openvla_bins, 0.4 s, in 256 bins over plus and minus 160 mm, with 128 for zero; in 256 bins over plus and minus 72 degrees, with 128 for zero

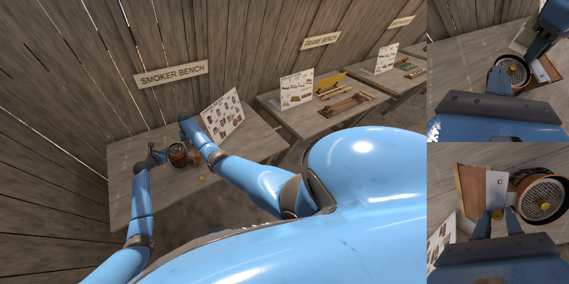R -152 14 918, -1 61 79, -95 25 -20, 33. L -279 49 869, 26 -35 90, 95 24 -18, 3. Base. Head -25 52. Camera 904, 0 -61 -79

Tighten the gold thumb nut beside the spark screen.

128 128 127 129 76 62 90 128 128 128 128 128 128 17 128 128 128 128 128
